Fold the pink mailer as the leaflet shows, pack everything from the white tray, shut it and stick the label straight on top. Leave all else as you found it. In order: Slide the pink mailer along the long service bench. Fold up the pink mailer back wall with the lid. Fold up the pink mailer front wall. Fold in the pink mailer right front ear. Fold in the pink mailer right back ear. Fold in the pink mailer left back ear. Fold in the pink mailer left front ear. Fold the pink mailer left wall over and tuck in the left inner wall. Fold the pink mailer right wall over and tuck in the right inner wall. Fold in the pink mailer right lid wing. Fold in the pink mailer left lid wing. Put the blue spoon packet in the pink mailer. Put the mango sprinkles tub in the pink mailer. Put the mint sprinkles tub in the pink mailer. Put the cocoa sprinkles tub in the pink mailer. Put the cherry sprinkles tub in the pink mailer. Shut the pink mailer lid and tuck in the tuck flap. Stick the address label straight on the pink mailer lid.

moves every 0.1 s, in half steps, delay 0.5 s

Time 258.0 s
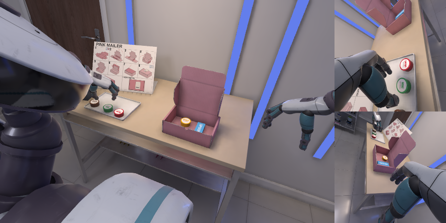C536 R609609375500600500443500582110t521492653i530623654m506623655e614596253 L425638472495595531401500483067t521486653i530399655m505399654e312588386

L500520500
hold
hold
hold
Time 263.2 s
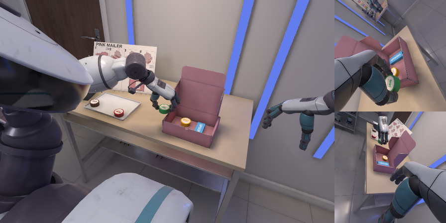C536 R609609375500600500443500582110t521492653i530623654m506623655e614596253 L507630439504595530401500513045t522477653i530410654m505412654e367599417

L529558559
L511542533
L500528508
L498526500
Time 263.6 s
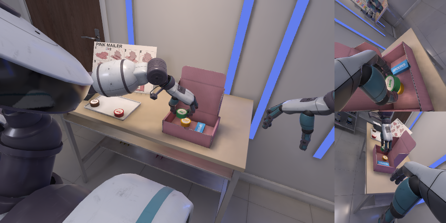C536 R609609375500600500443500582110t521492653i530623654m506623655e614596253 L528635437504595530401500513045t522476653i530410654m505412654e387602421

L498520500
L500510502
hold
hold
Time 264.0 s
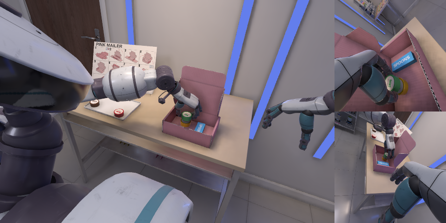C536 R609609375500600500443500582110t521492653i530623654m506623655e614596253 L533646446504595530401500513045t522476653i530410654m505412654e395607420

hold
Lt501494499i500504499m500502499
Lt499500500i500501500m500501500
Lt500501500i500499500m500499500
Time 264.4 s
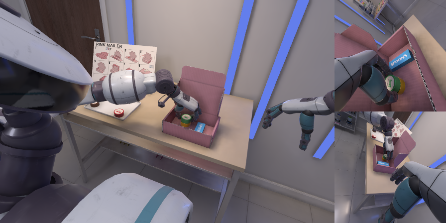C536 R609609375500600500443500582110t521492653i530623654m506623655e614596253 L533649446505595531401501513045t522476653i530410654m505412654e394609419

hold
Lt501500500i500499500m500498500
Lt500501500i500499500
Lt500505500i500495500m500495500
Lt500508500i500491500m500490500
Lm500490500
Lt500503500
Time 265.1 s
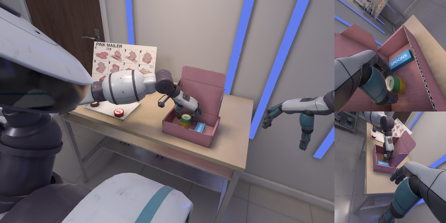C536 R609609375500600500443500582110t521492653i530623654m506623655e614596253 L533649446505595531401501513048t522479654i530409655m505411654e394609419

hold
hold
hold
hold
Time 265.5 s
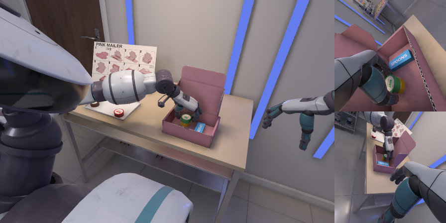C536 R609609375500600500443500582110t521492653i530623654m506623655e614596253 L533649446505595531401501513058t522483654i530404655m505405654e394609419

L500484500
L500456500e502472509
L488434479e490462510
L470428441
L440438434
L410452461
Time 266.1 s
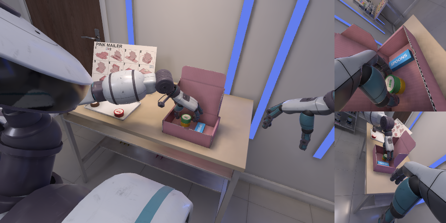C536 R609609375500600500443500582110t521492653i530623654m506623655e614596253 L533649446505595531401501513066t522486654i530399655m505399654e394609419

L388472499
L378488528e386480480
L377498542498498502500
L378498546
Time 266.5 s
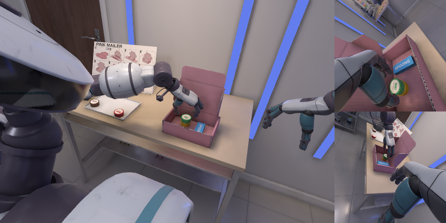C536 R609609375500600500443500582110t521492653i530623654m506623655e614596253 L530638440505595531401501513066t522486654i530399655m505399654e391603421

L380502546498492502500
L382506549496484501500
L383510551496476501500e409482458
L384512556496472501500e411480455
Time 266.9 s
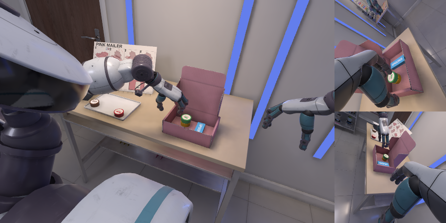C536 R609609375500600500443500582110t521492653i530623654m506623655e614596253 L508630438505595532401501513066t522486654i530399655m505399654e370600418

L386512556496470499500e422480455
L387512554494468499500
L387512554496468499500
L387512554496468499500
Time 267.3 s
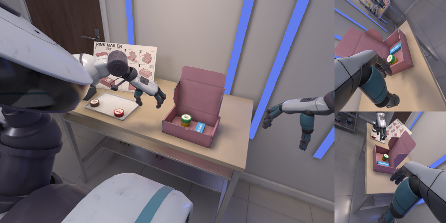C536 R609609375500600500443500582110t521492653i530623654m506623655e614596253 L483630448503595531400501507066t522486654i530399655m505399654e348598410

L385512554496468499500
L385512554496470499500e448476456
L387512554496470501500e453474460
L387512554496468501500
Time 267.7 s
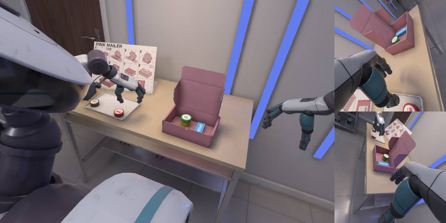C536 R609609375500600500443500582110t521492653i530623654m506623655e614596253 L458633459497596527401502484066t522486654i530399655m505399654e330594400

L387512554496468499500
L384512556498468500500
L411508543498476500500
L457504520
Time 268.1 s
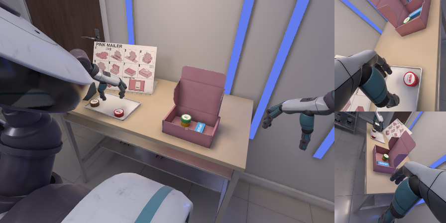C536 R609609375500600500443500582110t521492653i530623654m506623655e614596253 L433635471493597523408502462066t522486654i530399655m505399654e317590390

hold
L502500500502500502500
hold
hold
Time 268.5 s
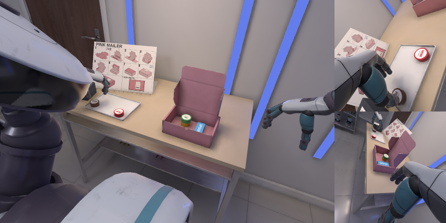C536 R609609375500600500443500582110t521492653i530623654m506623655e614596253 L408638482488598517419501441066t522486654i530399655m505399654e309586382

L502534502
L503566507
L501568504
L500548502e500502500
